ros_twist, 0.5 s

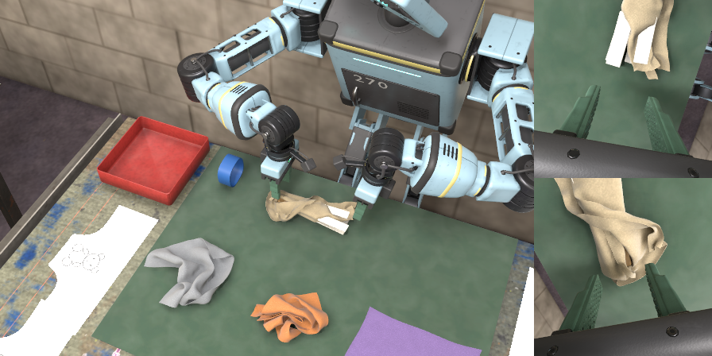R 470 -144 928, -1 0 -100, 100 -1 -1, 49. L 469 66 956, -1 -17 -99, -100 0 1, 51. Base. Camera 1405 322 2158, -58 -31 -75, -44 90 -3

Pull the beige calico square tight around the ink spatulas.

right_twist: {linear: {x: -0.006, y: -0.016, z: -0.040}, angular: {x: 0.00, y: 0.00, z: 0.00}}
right_gripper: {position: 0.028}
left_twist: {linear: {x: 0.000, y: 0.000, z: 0.000}, angular: {x: 0.00, y: 0.00, z: 0.00}}
left_gripper: {position: 0.051}
cmd_vel: {linear: {x: 0.000, y: 0.000}, angular: {z: 0.000}}
